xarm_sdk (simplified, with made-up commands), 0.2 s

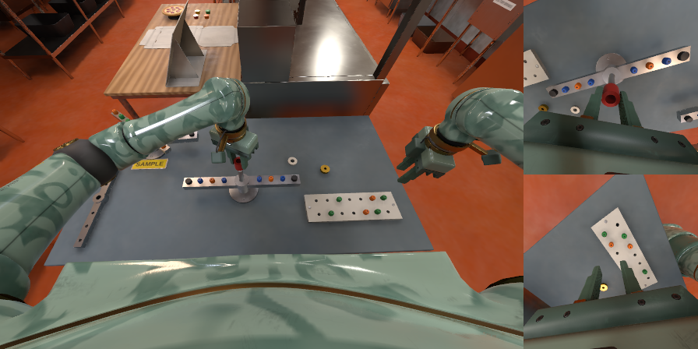R 351 -400 189, 0 -1 -100, -94 34 0, 34. L 405 57 181, 0 -1 -100, 49 87 -1, 29. Base. Camera 102 -2 617, 51 -1 -86, -3 -100 0
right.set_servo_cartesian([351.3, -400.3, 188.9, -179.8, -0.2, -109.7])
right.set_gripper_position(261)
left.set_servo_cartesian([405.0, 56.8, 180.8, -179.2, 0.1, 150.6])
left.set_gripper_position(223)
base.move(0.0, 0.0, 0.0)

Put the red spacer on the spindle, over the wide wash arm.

right.set_servo_cartesian([351.6, -400.5, 188.7, -179.8, -0.3, -109.7])
left.set_servo_cartesian([404.0, 57.7, 168.7, -179.2, 0.1, 150.5])
left.set_gripper_position(145)
base.move(0.0, -0.1, 0.0)
